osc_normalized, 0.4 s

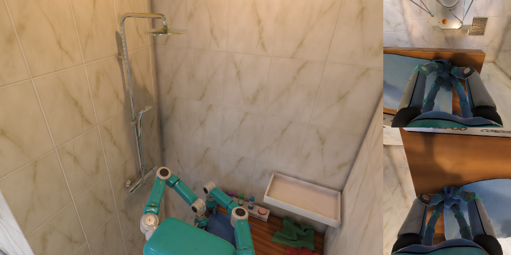R 488 75 18, 1 -14 -99, -70 -70 10, 21, tips 0 -15 124, 20 0 124, 0 20 125, -18 0 124. L 315 69 18, 1 -16 -99, -70 71 -12, 18, tips 0 13 124, 20 0 123, 0 -19 124, -17 0 124. Base. Camera -615 -357 1357, 77 42 -49, 47 -88 0

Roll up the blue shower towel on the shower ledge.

[0.000, 0.000, 0.000, 0.000, 0.000, 0.000, 0.97, 0.000, 0.039, -0.003, -0.023, 0.000, -0.007, 0.000, 0.016, -0.003, 0.036, 0.000, -0.006, 0.000, 0.000, 0.000, 0.000, 0.000, 0.000, 1.00, 0.000, -0.043, -0.005, -0.035, 0.000, -0.001, 0.000, 0.037, -0.004, 0.038, 0.000, -0.002, 0.000, 0.000, 0.000]
